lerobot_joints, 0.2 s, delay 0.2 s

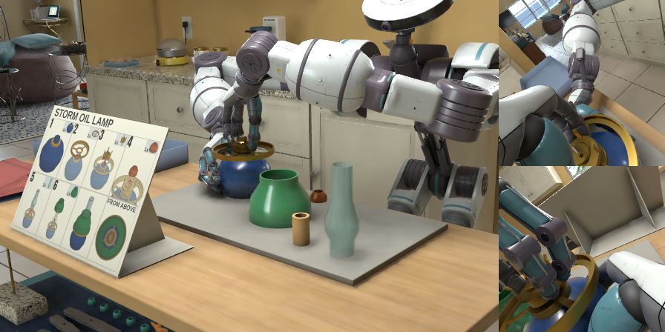R joints 5 92 18 133 -142 14 -61, 641 -239 916, 23 86 -45, 97 -26 1, 119, tips 22 -19 149, 30 135 152, 6 125 155. L joints 129 13 -75 89 114 -75 -37, 641 -218 1009, 1 0 -100, 40 92 0, 57, tips 22 -20 153, 34 -97 155, 9 -98 155. Torso joints 272. Camera 1973 732 1418, -79 -55 -28, -56 82 -4
{"right_j1.pos": 5.1, "right_j2.pos": 91.8, "right_j3.pos": 17.9, "right_j4.pos": 133.3, "right_j5.pos": -141.8, "right_j6.pos": 13.8, "right_j7.pos": -60.8, "right_grip.pos": 100, "right_thumb_x.pos": 21.6, "right_thumb_y.pos": -19.1, "right_thumb_z.pos": 148.9, "right_index_x.pos": 29.7, "right_index_y.pos": 134.6, "right_index_z.pos": 151.7, "right_middle_x.pos": 5.8, "right_middle_y.pos": 125.0, "right_middle_z.pos": 155.3, "left_j1.pos": 129.4, "left_j2.pos": 13.0, "left_j3.pos": -75.2, "left_j4.pos": 89.0, "left_j5.pos": 114.3, "left_j6.pos": -75.3, "left_j7.pos": -36.9, "left_grip.pos": 48, "left_thumb_x.pos": 22.2, "left_thumb_y.pos": -20.4, "left_thumb_z.pos": 153.1, "left_index_x.pos": 34.1, "left_index_y.pos": -96.6, "left_index_z.pos": 154.7, "left_middle_x.pos": 8.8, "left_middle_y.pos": -98.3, "left_middle_z.pos": 154.8, "t1.pos": 272.0}

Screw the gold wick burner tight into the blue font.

{"right_j1.pos": 4.8, "right_j2.pos": 92.2, "right_j3.pos": 17.9, "right_j4.pos": 133.2, "right_j5.pos": -141.7, "right_j6.pos": 13.6, "right_j7.pos": -60.3, "right_grip.pos": 95, "right_thumb_x.pos": 22.7, "right_thumb_y.pos": 1.6, "right_thumb_z.pos": 153.1, "right_index_x.pos": 27.3, "right_index_y.pos": 112.3, "right_index_z.pos": 157.8, "right_middle_x.pos": 6.5, "right_middle_y.pos": 119.0, "right_middle_z.pos": 155.0, "left_j1.pos": 130.5, "left_j2.pos": 14.1, "left_j3.pos": -76.2, "left_j4.pos": 91.0, "left_j5.pos": 112.3, "left_j6.pos": -72.4, "left_j7.pos": -30.6, "left_grip.pos": 54, "left_thumb_x.pos": 21.3, "left_thumb_y.pos": -16.5, "left_thumb_z.pos": 153.1, "left_index_x.pos": 33.6, "left_index_y.pos": -101.1, "left_index_z.pos": 154.7, "left_middle_x.pos": 8.8, "left_middle_y.pos": -100.3, "left_middle_z.pos": 154.8, "t1.pos": 273.1}
